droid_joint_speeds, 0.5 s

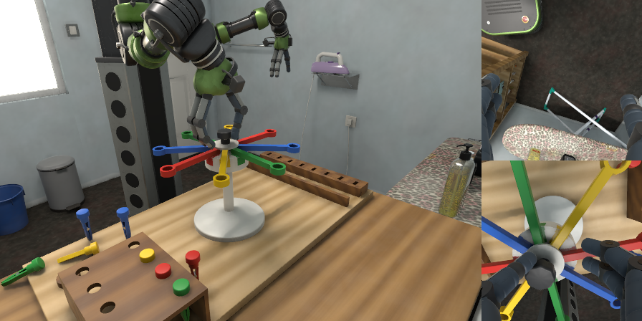R joints 42 0 106 42 -109 92, 400 -411 243, 0 0 -100, -51 -86 -1, 49, tips 0 -37 146, 12 29 146, -12 30 147. L joints 21 -19 126 -33 -85 -125, 330 382 260, 0 0 -100, 17 99 0, 126, tips 0 75 145, 12 -74 147, -12 -74 147. Torso joints 842. Base. Camera 654 -944 449, -34 85 -41, 93 36 -3

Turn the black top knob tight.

[0.00, 0.00, 0.01, 0.00, 0.00, 0.00, 0.79, 0.000, 0.012, -0.003, 0.000, 0.000, 0.000, 0.000, 0.000, 0.000, 0.00, 0.00, 0.00, 0.00, 0.00, 0.00, 0.00, 0.000, 0.000, 0.000, 0.000, 0.000, 0.000, 0.000, 0.000, 0.000, 0.000, 0.000, 0.000, 0.000]
